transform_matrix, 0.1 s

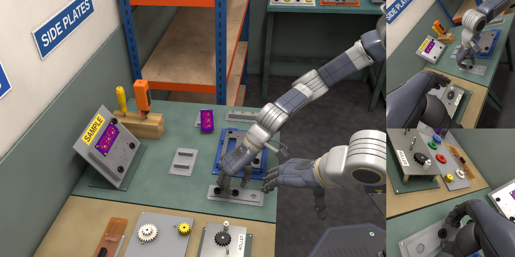R 570 -9 44, 0 -1 -100, 95 32 0, 32, tips 15 23 124, 24 70 126, 7 71 126, -10 40 66, -22 39 59. L 480 221 253, 0 0 -100, -62 78 0, 96, tips 15 12 123, 21 -106 124, 4 -106 125, -13 -107 122, -28 -104 102. Base. Camera 702 708 864, -2 -78 -63, -100 7 -6
right matrix: -0.317 0.948 0.001 0.570 0.948 0.317 -0.006 -0.009 -0.006 -0.001 -1.000 0.044; gripper: 0.032; thumb: 0.015 0.023 0.124; index: 0.024 0.070 0.126; middle: 0.007 0.071 0.126; ring: -0.010 0.040 0.066; little: -0.022 0.039 0.059
left matrix: -0.783 -0.623 0.001 0.480 -0.623 0.783 -0.002 0.221 0.001 -0.002 -1.000 0.253; gripper: 0.096; thumb: 0.015 0.012 0.123; index: 0.021 -0.106 0.124; middle: 0.004 -0.106 0.125; ring: -0.013 -0.107 0.122; little: -0.028 -0.104 0.102
base: 0.000 0.000 0.000

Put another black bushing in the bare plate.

right matrix: -0.316 0.949 0.004 0.570 0.949 0.316 -0.003 -0.010 -0.005 0.003 -1.000 0.042; ring: -0.010 0.041 0.065; little: -0.021 0.039 0.059
left matrix: -0.783 -0.622 0.001 0.480 -0.622 0.783 -0.002 0.221 0.001 -0.002 -1.000 0.252
